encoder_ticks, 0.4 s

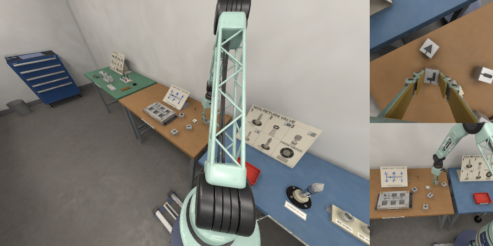R joints 56 51 104 0 25 -22, 460 -638 43, 0 0 -100, 55 83 0, 47. Torso joints 225. Camera 35 148 819, 49 -54 -69, -74 -67 0
2685,2626,3235,2048,2334,1792,47,225

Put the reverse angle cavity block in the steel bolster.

2670,2606,3234,2051,2354,1820,38,225
